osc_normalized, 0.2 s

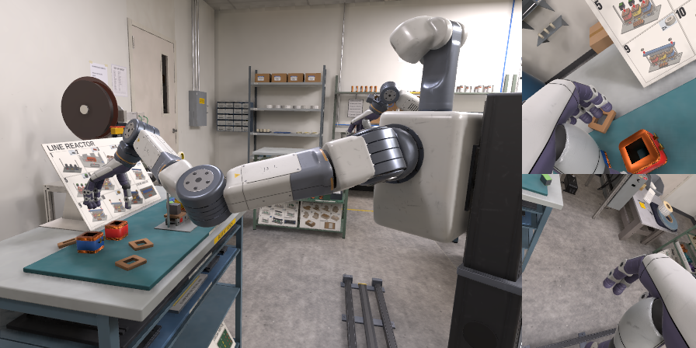R 468 -368 1125, 0 -1 -100, 100 0 0, 66, tips 15 6 125, 24 87 126, 6 87 126, -9 40 66, -21 39 60. L 678 537 972, 1 -1 -100, -74 -67 0, 77, tips 15 -1 124, 21 -93 125, 4 -93 125, -12 -93 122, -28 -94 107. Base. Camera -257 814 1223, 73 -66 -18, -66 -75 2

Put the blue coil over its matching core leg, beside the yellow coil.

[0.000, 0.000, 0.000, 0.000, 0.000, 0.000, -0.38, 0.000, 0.000, 0.000, 0.000, 0.000, 0.000, 0.000, 0.000, 0.000, 0.000, 0.000, 0.000, 0.000, 0.000, 0.000, -0.174, 0.215, -0.042, 0.011, 0.015, 0.030, -0.61, 0.000, 0.000, 0.000, 0.000, 0.000, 0.000, 0.000, 0.000, 0.000, 0.000, 0.000, 0.000, 0.000, 0.000, 0.000, 0.000, 0.000, 0.000]
